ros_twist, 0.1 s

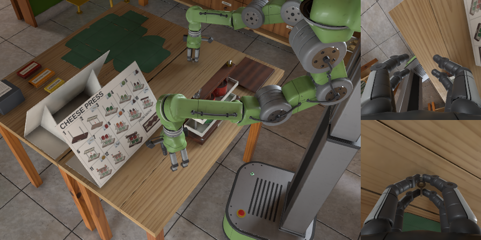R 579 -320 33, 0 0 -100, -22 98 0, 0, tips 19 -6 146, 18 9 146, -18 8 146, -18 -7 146. L 411 384 200, 0 0 -100, 70 -71 0, 49, tips 18 32 146, 18 -32 146, -18 -33 146, -18 33 146. Base. Camera 155 1017 1203, 22 -61 -76, -94 -35 0

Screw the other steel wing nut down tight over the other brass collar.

right_twist: {linear: {x: -0.035, y: 0.072, z: 0.215}, angular: {x: 0.00, y: 0.00, z: 0.32}}
right_gripper: {position: 0.000}
right_thumb: {thumb_x: 0.000, thumb_y: 0.000, thumb_z: 0.000}
right_index: {index_x: 0.000, index_y: 0.000, index_z: 0.000}
right_middle: {middle_x: 0.000, middle_y: 0.000, middle_z: 0.000}
right_ring: {ring_x: 0.000, ring_y: 0.000, ring_z: 0.000}
left_twist: {linear: {x: 0.000, y: 0.000, z: 0.000}, angular: {x: 0.00, y: 0.00, z: 0.00}}
left_gripper: {position: 0.049}
left_thumb: {thumb_x: 0.000, thumb_y: 0.000, thumb_z: 0.000}
left_index: {index_x: 0.000, index_y: 0.000, index_z: 0.000}
left_middle: {middle_x: 0.000, middle_y: 0.000, middle_z: 0.000}
left_ring: {ring_x: 0.000, ring_y: 0.000, ring_z: 0.000}
cmd_vel: {linear: {x: 0.000, y: 0.000}, angular: {z: 0.00}}
